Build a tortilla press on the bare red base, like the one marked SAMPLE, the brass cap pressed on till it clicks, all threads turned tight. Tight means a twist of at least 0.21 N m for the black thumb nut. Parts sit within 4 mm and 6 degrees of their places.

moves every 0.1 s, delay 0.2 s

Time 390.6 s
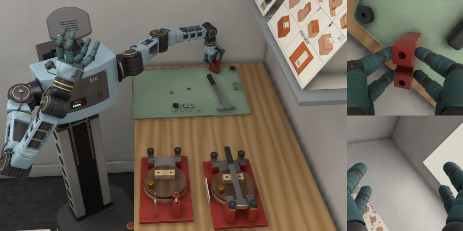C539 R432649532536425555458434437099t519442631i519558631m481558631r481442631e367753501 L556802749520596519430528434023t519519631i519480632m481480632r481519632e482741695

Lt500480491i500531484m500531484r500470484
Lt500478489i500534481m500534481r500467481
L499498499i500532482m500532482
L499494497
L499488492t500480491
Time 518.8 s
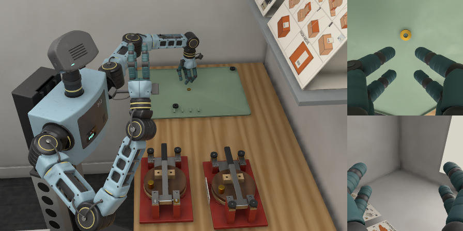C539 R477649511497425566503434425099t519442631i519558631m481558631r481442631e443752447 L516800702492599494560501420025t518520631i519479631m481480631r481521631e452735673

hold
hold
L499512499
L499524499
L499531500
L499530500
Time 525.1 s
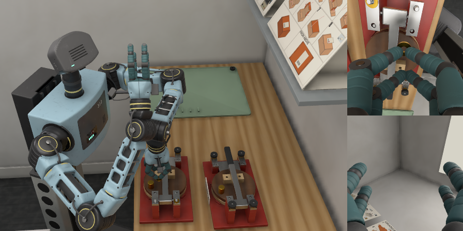C539 R477649510496424565503435424099t519442631i519558631m481558631r481442631e443752448 L486772505498599512401500488002t518507631i519489631m481496631r481507630e497722574

L498507492498504499500
hold
hold
hold
hold
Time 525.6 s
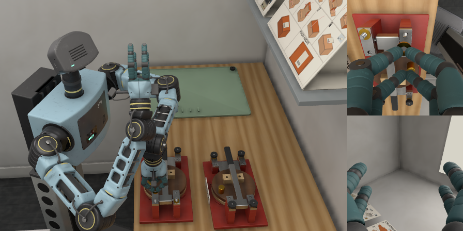C539 R477649511497425565503434425099t519442631i519558631m481558631r481442631e443752448 L485776499500599511400500495002t518507631i519489631m481496631r481507630e495723569

L499499501
L500499502
L500499503
hold
hold
hold
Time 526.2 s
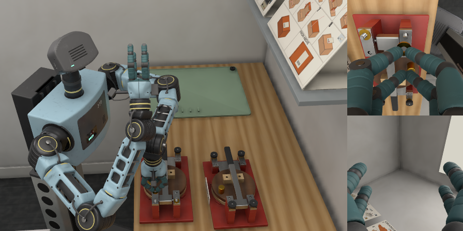C539 R477649510497424565503434425099t519442631i519558631m481558631r481442631e443752447 L485775499500599511400501495002t518507631i519489631m481496631r481507630e495723569

L498511502500500501500
L498521502
L498525502
L499522502
L499516501
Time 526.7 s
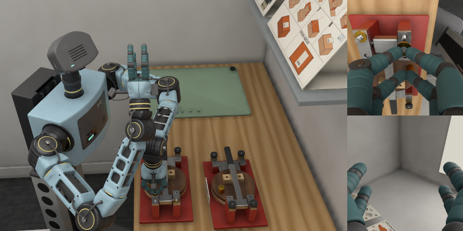C539 R477649510497424565503434425099t519442631i519558631m481558631r481442631e443752447 L484781499499599511400500495002t518507631i519489631m481496631r481507630e495726569

L499511502
L499506502
hold
hold
hold
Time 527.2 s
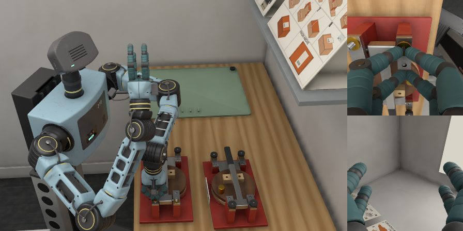C539 R477649510497424565503434425099t519442631i519558631m481558631r481442631e443752447 L484786499499599511400500495002t518507631i519489631m481496631r481507630e495729569

hold
hold
L499500502
hold
L500500502
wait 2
Lt500493496i500513494m500510494r500491495
Lt500501499i500504497m500500498r500500498
Lt500510500i500494499m500488500r500510500
Lt500513501i500490500m500484501r500513501
Lt500511501i500489501
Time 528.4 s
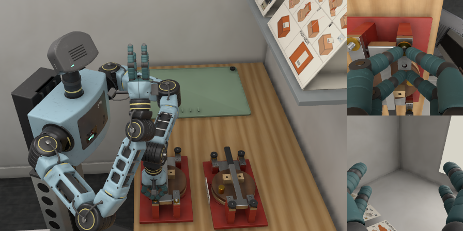C539 R477649510497424565503434425099t519442631i519558631m481558631r481442631e443752448 L484786499499599511400500495004t518510630i519490630m481493630r481509630e496729570

hold
Li500497500
hold
L501496507500498500500t500507500i500493500m500493500r500508500
L505489518500494499500
L512486535499488499500r500506500e517489533
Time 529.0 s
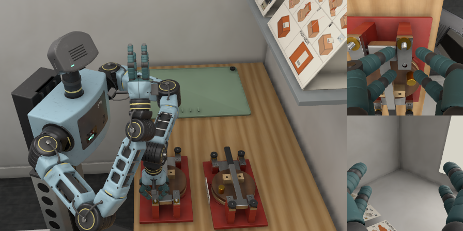C539 R477649510497424565503434425099t519442631i519558631m481558631r481442631e443752448 L484786500499599511400500495026t518521631i519479631m481479631r481520631e496729570

L519490554499482499500
L524495569499477499500
L525499576499475499500
L523500578499474499500
L521500578500474500500e503499580
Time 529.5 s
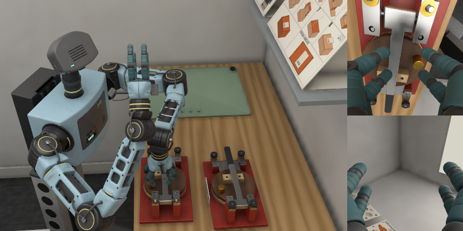C539 R477649510497425566503434425099t519442631i519558631m481558631r481442631e443752447 L491782519499600508404501472039t518528631i519473631m481473631r481527631e505726594

L518500579500474500500
L516500579500474500500
L514500580500475500500
L513499580500475500500
L510499580501475500500
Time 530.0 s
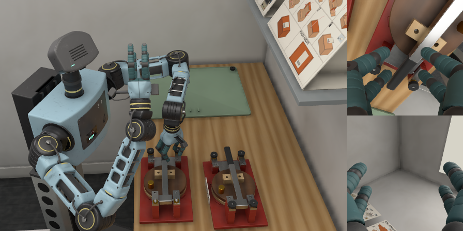C539 R477649510497425566503434425099t519442631i519558631m481558631r481442631e443752447 L500783553497600505422500438039t518528631i519473631m481473631r481527631e501727631

L508500580501474500500
L506500580501474500500
L504500580501475500500
L501500580501475501500
L499500580501474501500
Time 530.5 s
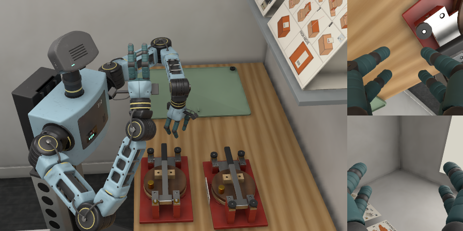C539 R477649511497425566503434425099t519442631i519558631m481558631r481442631e443752447 L504782588496600502451499413039t518528631i519473631m481473631r481527631e478730661

L497500580501474501500e429510528
L496499580501473501500e433511520
L494500580501473501500e437511513
L492500580501473502500e444509507
L490500580501473502500e449506503
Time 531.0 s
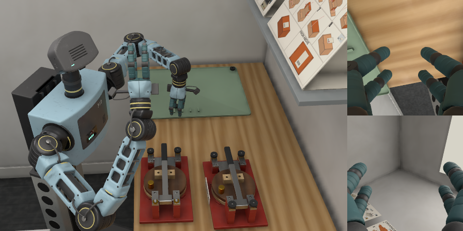C539 R477649511497425566503434425099t519442631i519558631m481558631r481442631e443752447 L504782623494600499489498401039t518528631i519473631m481473631r481527631e447735674

L488500580501472502500e456504500
L488510572502474501500e464503498
L489527559502479501500e476504497
L492541541502486501500
L495547522
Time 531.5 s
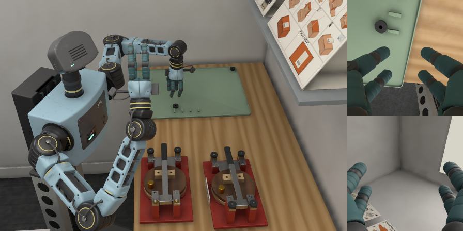C539 R477649511497425566503434425099t519442631i519558631m481558631r481442631e443752448 L500785656493600496529498404039t518528631i519473631m481473631r481527631e428737674

L497539509
L498522502501499500500
L498508500
hold
hold
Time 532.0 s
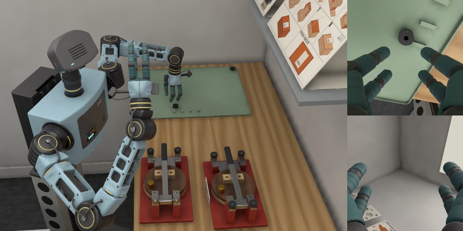C539 R477649511497425566503434425099t519442631i519558631m481558631r481442631e443752448 L498800664492600496538500407039t518528631i519473631m481473631r481527631e427737674

hold
hold
L499499499
L499499498
L499499497
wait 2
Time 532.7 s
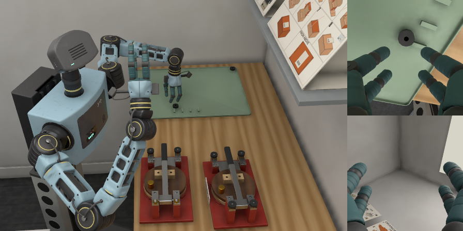C539 R477649511497425566503434425099t519442631i519558631m481558631r481442631e443752448 L498800664492600496538500407039t518528631i519473631m481473631r481527631e427737674

hold
L498511499
L498523499e503504500
L498530500501500499500
L498528500
